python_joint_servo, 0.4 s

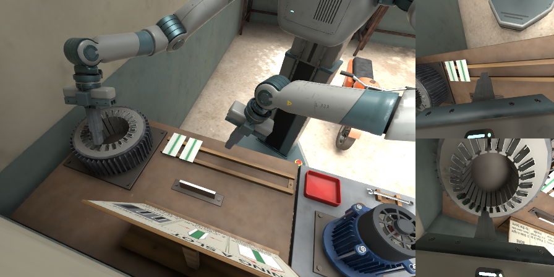R joints 54 22 -25 60 48 -82 -30, 841 -273 142, 36 29 -89, -64 77 0, 0. L joints 82 29 -108 113 66 -55 115, 539 23 105, 13 -30 -94, -37 87 -33, 0. Torso joints 785. Base. Camera 919 258 670, -48 -42 -77, -68 73 2
right.servo_j([0.943, 0.378, -0.441, 1.045, 0.834, -1.428, -0.517])
right.gripper.move(0.000)
left.servo_j([1.437, 0.503, -1.884, 1.975, 1.156, -0.967, 1.999])
left.gripper.move(0.000)
torso.move(0.785)
base.move(0.000, 0.000, 0.000)

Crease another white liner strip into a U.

right.servo_j([0.856, 0.467, -0.450, 1.321, 0.960, -1.451, -0.813])
left.servo_j([1.437, 0.504, -1.883, 1.976, 1.156, -0.968, 1.999])
